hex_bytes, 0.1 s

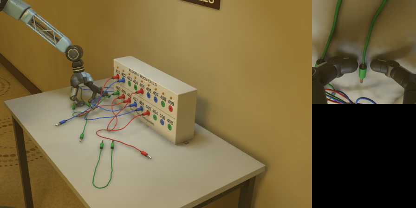R -349 883 1829, 21 96 -19, 79 -5 61, 20, tips 0 -22 157, 30 124 157, 0 21 160, -30 125 157. Base. Camera 888, 1 43 90, 100 -3 0

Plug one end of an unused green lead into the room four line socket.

7F47FF80C800800800E2C80081D7FE8008008008007D6800800800800800800800
